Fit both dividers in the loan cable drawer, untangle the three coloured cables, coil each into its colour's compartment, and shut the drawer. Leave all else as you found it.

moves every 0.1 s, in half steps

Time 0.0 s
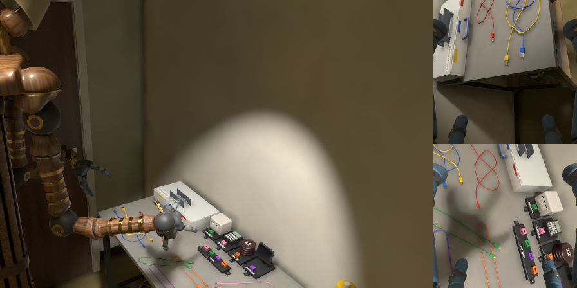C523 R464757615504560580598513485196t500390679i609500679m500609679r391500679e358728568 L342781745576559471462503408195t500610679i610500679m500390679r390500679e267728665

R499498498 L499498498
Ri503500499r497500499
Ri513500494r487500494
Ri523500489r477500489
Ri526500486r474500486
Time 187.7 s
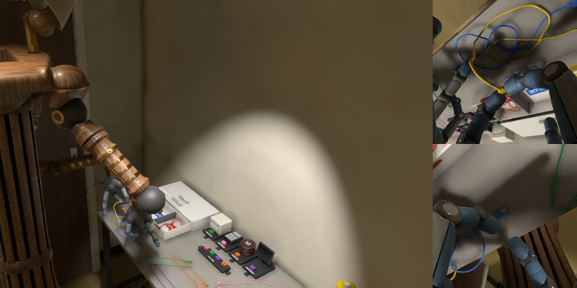C523 R419800652504600503431505427023t500479663i646500658m500521663r354500657e448690558 L388782696530595492433527569005t500512662i616500677m499487662r385500677e267723676

hold
hold
hold
hold
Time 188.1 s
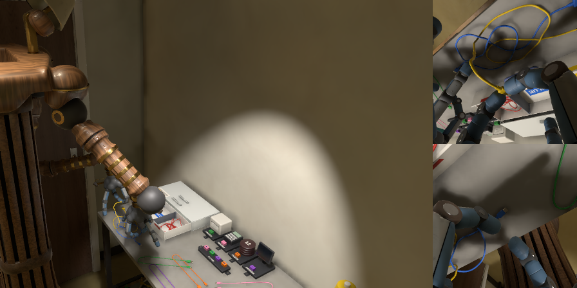C523 R419800652504600503431505428023t500479663i646500658m500521663r354500657e447690559 L388782696530595492433526569005t500512662i616500677m499487662r385500677e267724676

R497514502500494500500
R494532505500490500500
R493546508500488500500
R493554511500484500500e492516525
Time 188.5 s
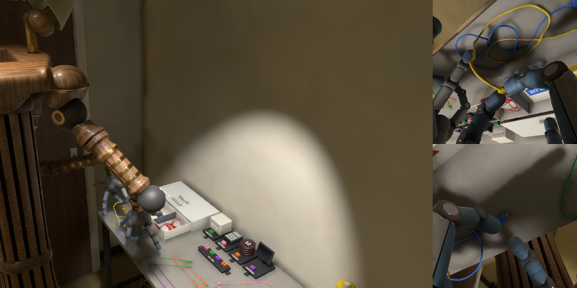C523 R419808653503600503437504422023t500479663i646500658m500521663r354500657e447692562 L388782696529595492433526569005t500512662i616500677m499487662r385500677e267724676

R493552508500488500500
R494544505502494499500
R497534502502496499500
R497524500
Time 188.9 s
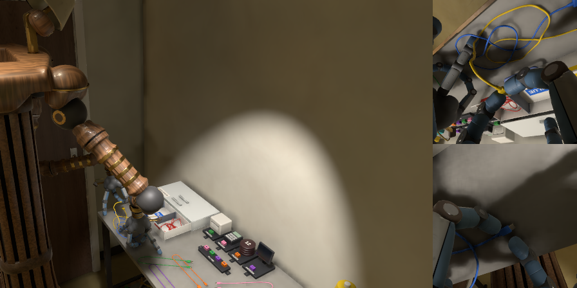C523 R418818655503600504442505419023t500479663i646500658m500521663r354500657e445695567 L388782696529595492433526569005t500512662i616500677m499487662r385500677e267724676

R499512498
hold
hold
Rt500505500m500496501
hold
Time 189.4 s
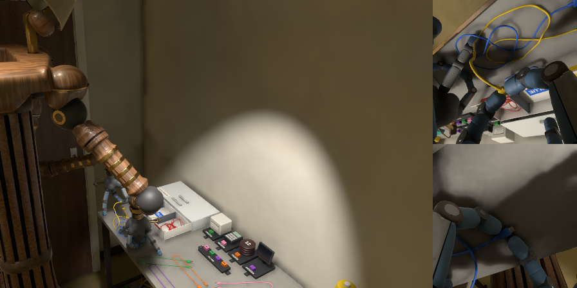C523 R418819654503600504442505419018t500481663i646500658m500519663r354500657e445696567 L388782696529595492433526569005t500512662i616500677m499487662r385500677e267724676

Rt500506499m500495500
Rt500506500m500495500
Rt500505500m500495500
Rt500505500m500495500
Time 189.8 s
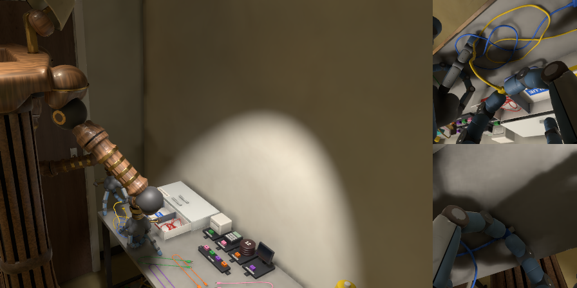C523 R418819654503600504442505419007t500488664i646500658m500514663r354500657e445696567 L388782696529595492433526569005t500512662i616500677m499487662r385500677e267724676

Rt500501498m500498498
Rt500503497i496500504m500495496r504500504
Rt500504496i494500505m500493495r506500505
Rt500504498i492500506m500494497r508500506
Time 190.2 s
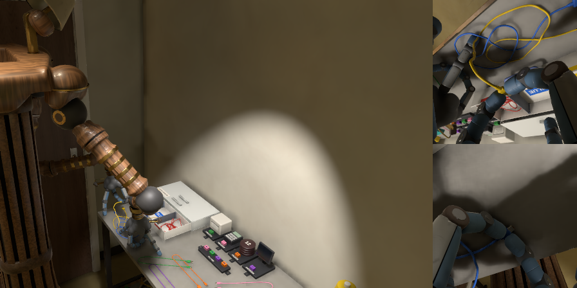C523 R418819655503600504442505419005t500489662i641500661m500513662r358500661e445696567 L388782696529595492433526569005t500512662i616500677m499487662r385500677e267724676

Ri496500504r504500504
Ri495500504r505500504
Rt500504498i495500504m500493496r506500504
hold
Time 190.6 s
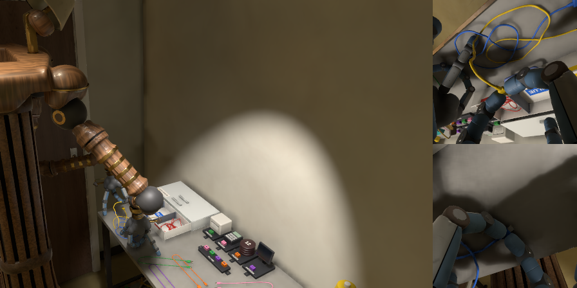C523 R418818655503600504442505419005t500489663i636500666m500513663r364500665e445695567 L388782696530595492433526569005t500512662i616500677m499487662r385500677e267724676

Rt500505497i496500503m500492495r506500504
R499498498i495500503r506500504 L498498501
R499490498501502502500 L497492505497494500500
R502482496503504500500m500492494r506500504 L493486511497486500500
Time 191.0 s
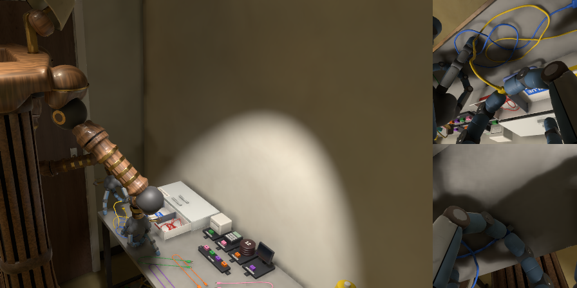C523 R419817654502600505441505420004t500489663i631500669m500513663r369500669e445695566 L388781697530595492430527566005t500512662i616500677m499487662r385500677e267724676

R503468495504504499500t500506496i495500503m500491493r504500503 L491480517496482501500
R503456495506506501500t500507495i495500503m500490492r504500502e506486469 L489474524496476501500
R506446495507508502500i495500503m500489492r504500502e506482459 L487464536494470499500
R508438494511508501500t500508494i495500503m500488491r504500502e508476455 L487456548492466496500
